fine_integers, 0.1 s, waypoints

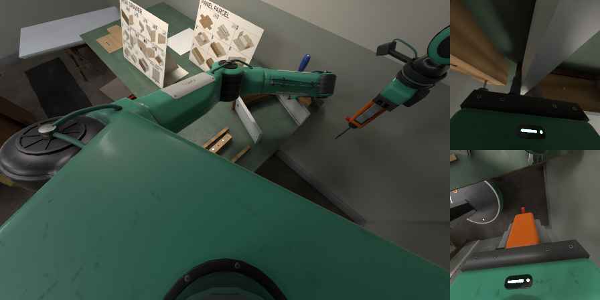R 566 -209 261, 0 0 -100, 93 -37 0, 42. L 759 30 67, 40 52 -75, -79 62 0, 15. Base. Head 28 65. Camera 109 27 625, 37 20 -91, 48 -88 0
56570,-20914,26096,-26037,-17562,52,4185,75917,3047,6692,-10797,22155,4086,1485,0,0,0,4952,11299

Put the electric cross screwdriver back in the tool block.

56593,-20888,26204,-26090,-17590,-14,3226,75957,3053,6394,-10690,22216,3957,4182,-1,0,-3,4979,11282
